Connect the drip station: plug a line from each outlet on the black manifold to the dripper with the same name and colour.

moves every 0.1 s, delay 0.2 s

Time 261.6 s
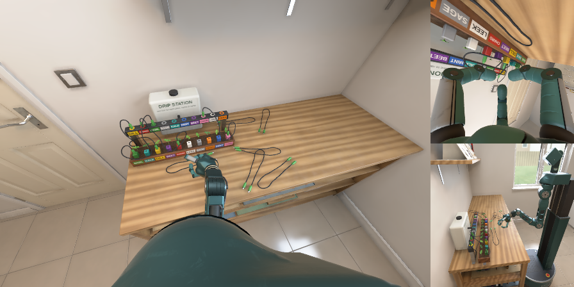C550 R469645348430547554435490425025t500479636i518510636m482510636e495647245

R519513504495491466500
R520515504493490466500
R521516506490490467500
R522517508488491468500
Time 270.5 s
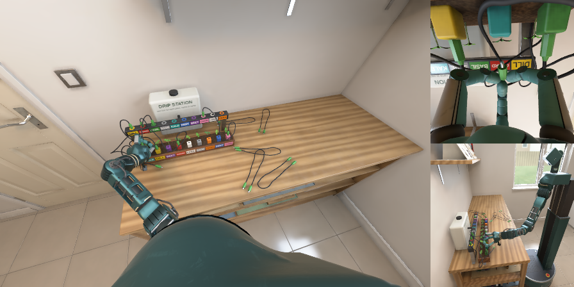C550 R404637375475521594416447489005t500489635i514508636m495503629e454630279

R499508503500501501500
R499510504
R499511503499500501500
R500511501
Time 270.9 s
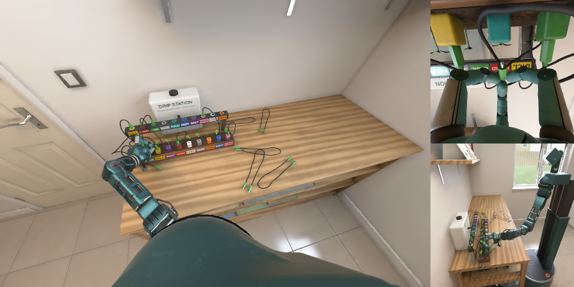C550 R403640376475521595416446490005t500489635i514508636m495503629e454629279

R501510500
R500509500
R500507500
R500506500
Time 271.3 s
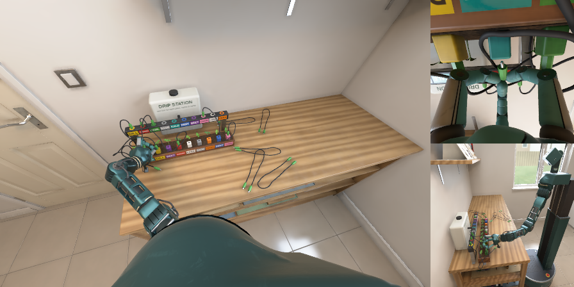C550 R403644376475521594417445490005t500489635i514508636m495503629e454630279

R500506499
R501507496
R502507493
R502508490
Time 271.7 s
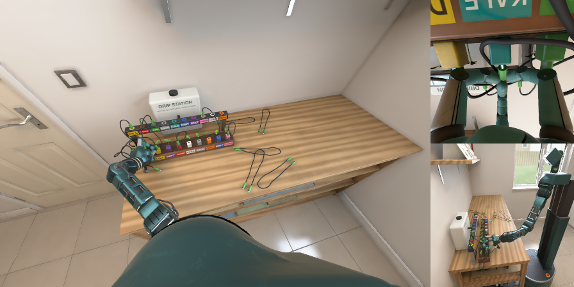C550 R403645377475521595417445490005t500489635i514508636m495503629e454630279

R503508489
R503509487
R503512486
R503515488t500513491i482489486m505497497
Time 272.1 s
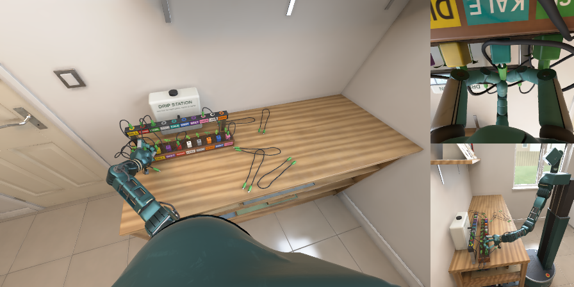C550 R404645374475520595417445489005t500489636i514508636m495503629e455631277

R503518492
R502521494
R502523494t500515489i481489484
R502523494
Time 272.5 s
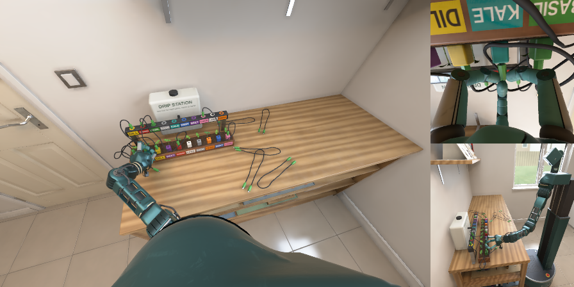C550 R404646372475518595418444489005t500488637i514508637m495503629e456632276

hold
hold
R500512497
R500507499
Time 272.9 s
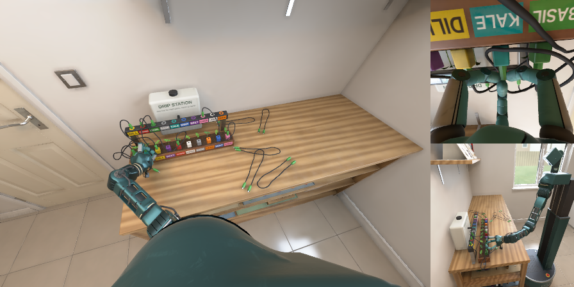C550 R404647372475518595418444489004t500489637i514508638m496502628e456633276

R500503499
R499500499t500515489i480488484m504498499
R499499499t500510492i485491488m500500502
Rt500499497i495497495m491505507
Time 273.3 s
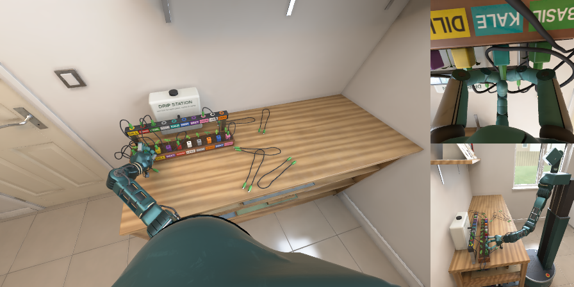C550 R405647371475521594417445490004t500489637i514508638m497502627e457633275

Rt500492499i503502498m486508509
Rt500491499i504502498m484509509
R500499500t500492500i504502499m483510509
Rt500497500m484509508
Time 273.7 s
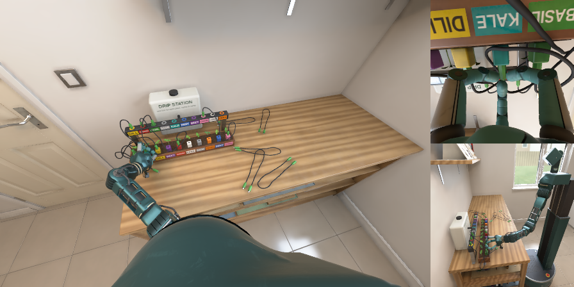C550 R405647371475522594417446490011t500484636i515509637m493504631e457633275

Ri501500501m484509508
Rt500501500m486508507
R500495499i499500500m487507507
R502493495
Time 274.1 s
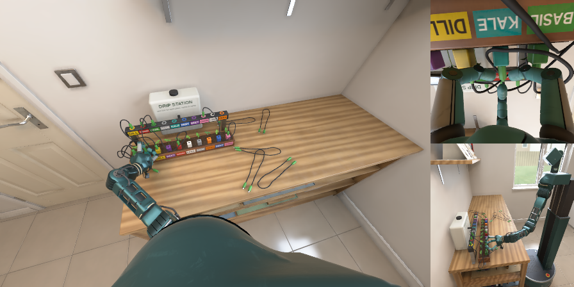C550 R405648370475522594417446490024t500479637i518510637m484509634e457633275

R504490488
R505489482m498501502
R506486476m507496497
R508485473m509495496
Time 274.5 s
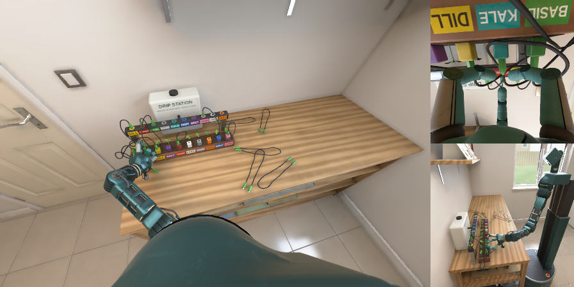C550 R406645366475522594417445490032t500479637i518510637m473516641e458634273

R508485472
R507487475m504498498
R504492486
R501497495
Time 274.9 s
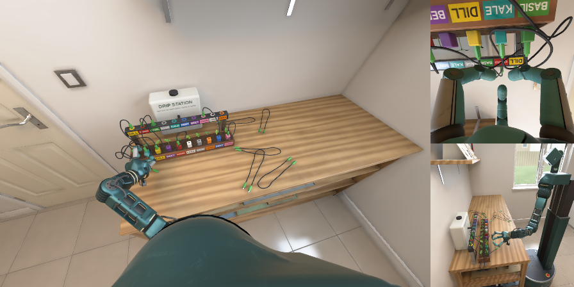C550 R409638355475522594417445490025t500479637i518510637m481511637e461638267

hold
hold
R507504481497491495500
R513509463493481490500
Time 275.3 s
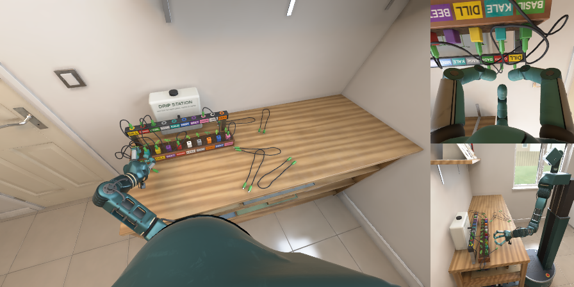C550 R410637353475522594417446490024t500480637i518510637m482510637e462639265

R516517461489477483500
R513524471486477478500
R510530481485478475500
R507533489485479473500
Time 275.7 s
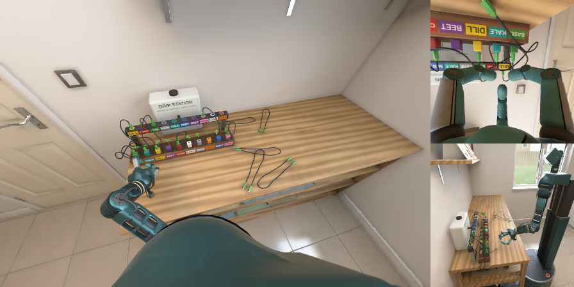C550 R414642340457539582413459474024t500480637i518510637m482510636e472643260

R504533497484480473500
R502532505482481473500
R498527517481482473500
R494521528480483474500
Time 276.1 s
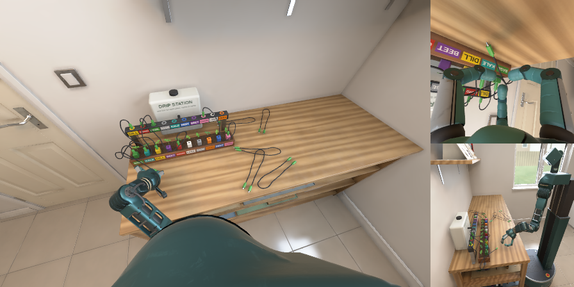C550 R417657335457572555413484453024t500480637i518510637m482510636e474644260

R492513532479486476500
R492507532480488478500
R493502525483492482500
R496500516486496486500
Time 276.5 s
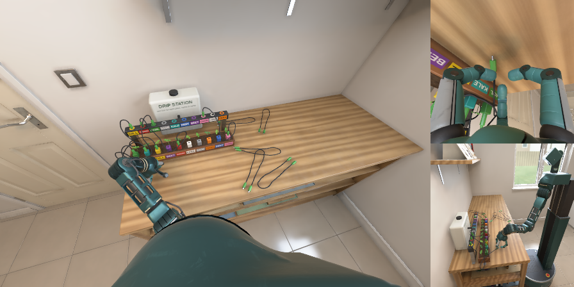C550 R415666345480595522423498436024t500480637i518510637m482510636e461634277

R498500508490499490500
R498501504493500493500
R499501502496500496500
hold
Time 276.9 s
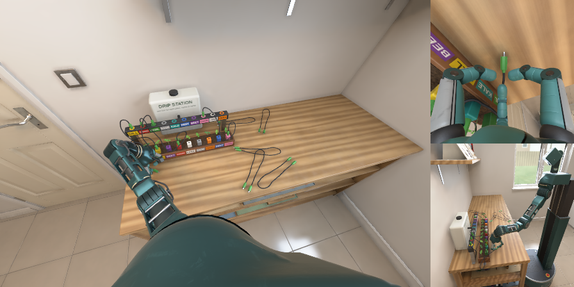C550 R413666351498600502427500432024t500480637i518510637m482510636e449618291

hold
hold
R499509498
R498518497500499500500
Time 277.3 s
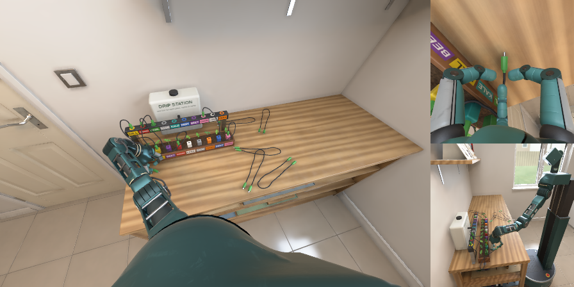C550 R413666351500600500427500432024t500480637i518510637m482510636e447615294

R498520497
R498516498500499500500
R499511499
R500508500
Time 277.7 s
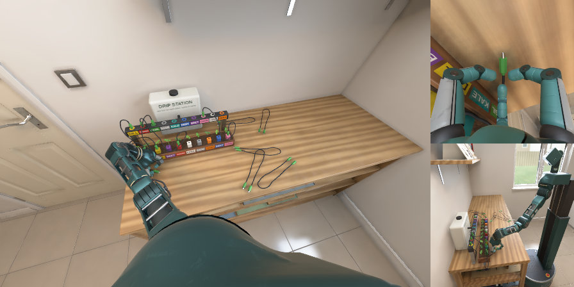C550 R413673350500600500427500431024t500480637i518510637m482510636e447616293

R500505500
R501504500
R501504500
Rm499501503
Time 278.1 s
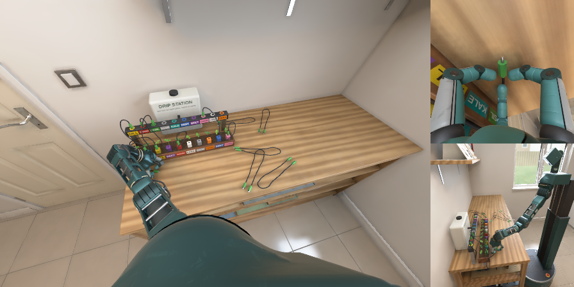C550 R412675351500600500428500431024t500480637i518510637m483510635e447616293

hold
hold
R504503499m498501504
R505503498
R507503498m498501504
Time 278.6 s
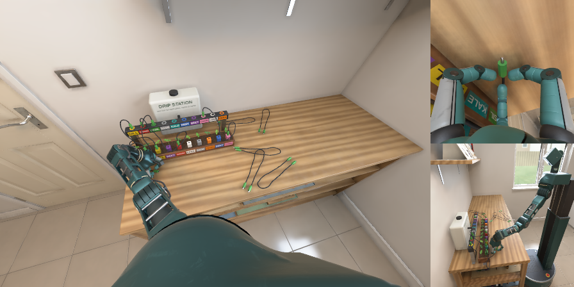C550 R412675351499600500428499431023t500480637i518510637m484510635e447616293

R507504497m498501503
hold
R504506498t500503500i497498500m500500501
Rt500505500i495497500m501499500
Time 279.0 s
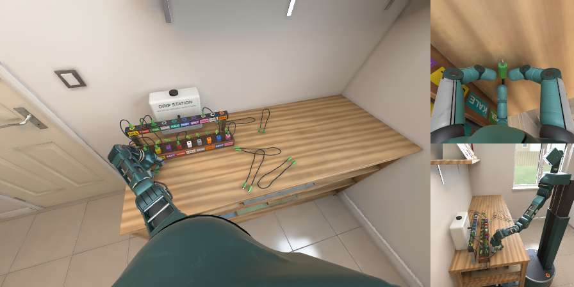C550 R413675350499600501428499431026t500480637i518510637m480511637e448617292

Rt500505500m501499500
Rt500504500i495497500m501500500
Rt500504500i499500500
Rt500503497i494496495m506496497
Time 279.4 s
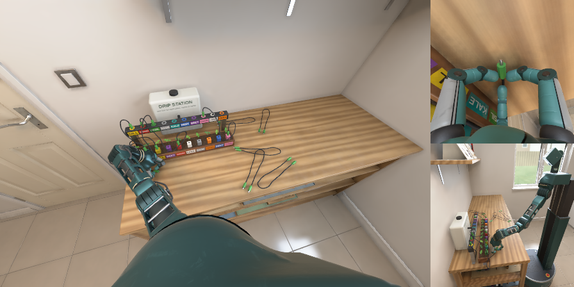C550 R413675350499600500428499431020t500484637i514508637m480511636e448618292

Rt500508494i487493490m513492493
Rt500512490i482490485m518489488
R503503499i484490487m516491490
R502499499t500512492m508495496
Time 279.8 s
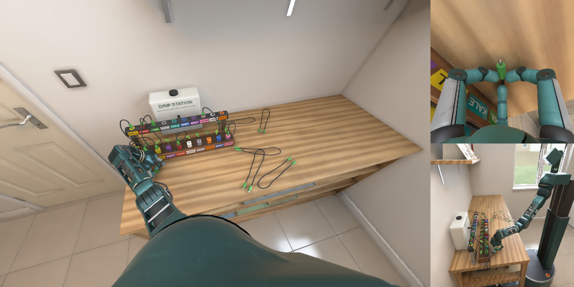C550 R414675350499600500428500431013t500486636i511507635m485509633e448618292

R502494499m502499501
R500488500t500511493i486492491m498501504
R500484501t500507495i491495494m494504505
R500480500t500505496i493496496m492504506
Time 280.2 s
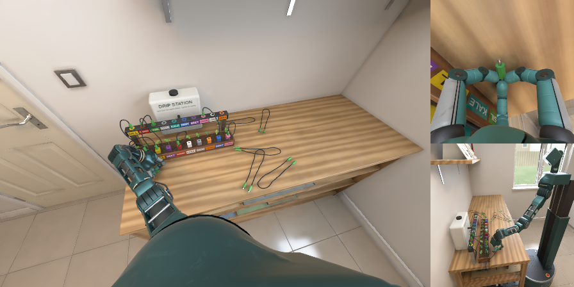C550 R414674349500600500428500431004t500486636i511506635m497502627e449618291

R500479500
R500486500m497502502
Rm499500500
hold
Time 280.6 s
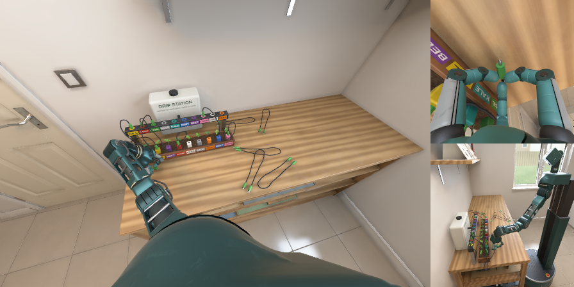C550 R414666350500600500428500431010t500485637i511506635m490506633e448617292

hold
R486492494503497504500
R472484487507494508500
R462478482509492510500
R458476480509492511500
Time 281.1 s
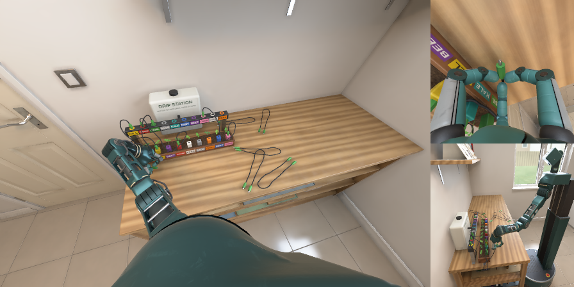C551 R412664349498600501429499430010t500485637i511506635m489506633e448618291

R456474480508493511500
R457474481506493511500
R458470483506494512500
R461465485507495513500
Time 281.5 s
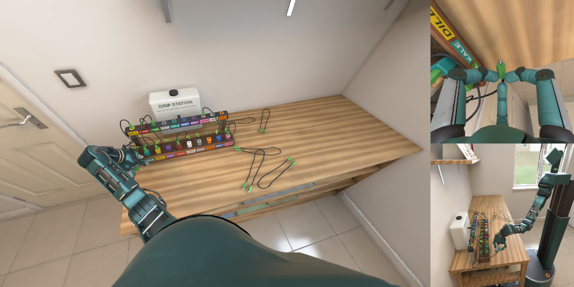C550 R395654341482597513437499422010t500485637i511506635m489506633e444620284

R465460489507496515500
R470456492507497516500
R476453496508498518500
R481450500508499519500
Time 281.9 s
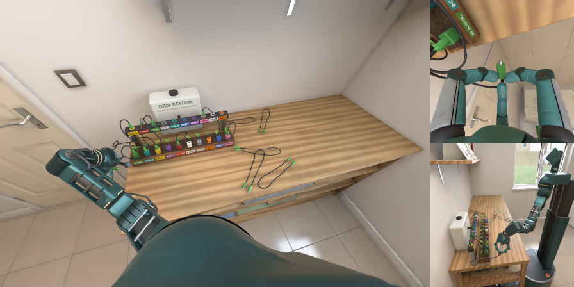C550 R377639335463591520444495417010t500485637i511506635m489506633e439617279

R485449502507501518500t500507496i492495494m501499499
R487447504507501517500t500506496i493495495m500500499
R487448504506501517500
R488447505506501517500
